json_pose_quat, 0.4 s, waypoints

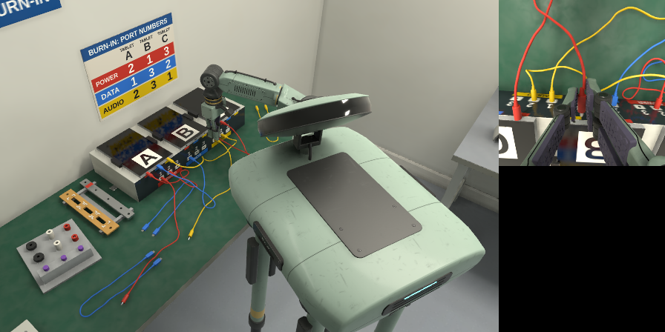R 730 1 144, 0 0 -100, -48 87 0, 10. Base. Camera -450 467 1125, 66 -34 -67, -45 -89 1
{"arm": {"position": [0.730, 0.001, 0.144], "rotation": [0.001, 0.250, -0.968, -0.001], "gripper": 0.010}, "base": [0.000, 0.000, 0.000]}

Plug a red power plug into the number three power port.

{"arm": {"position": [0.687, 0.127, 0.132], "rotation": [0.001, 0.223, -0.975, -0.005], "gripper": 0.000}}
